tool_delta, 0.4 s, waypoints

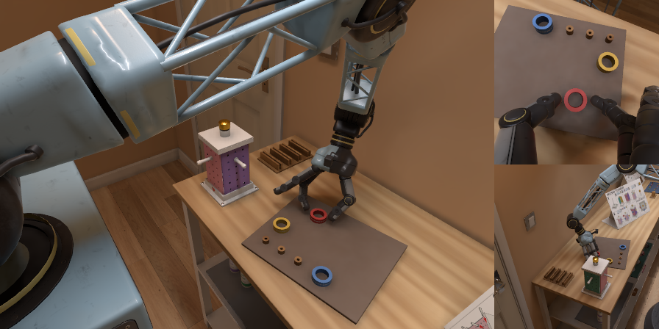R 181 614 665, -30 86 -41, -83 -3 56, 52, tips 0 -40 176, 30 120 161, 0 36 178, -30 123 158. Base. Camera 1474, -2 57 82, 100 3 0

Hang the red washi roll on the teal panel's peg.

R496500506500500500501t500501500i500505495m500502500r500501499 B500500500
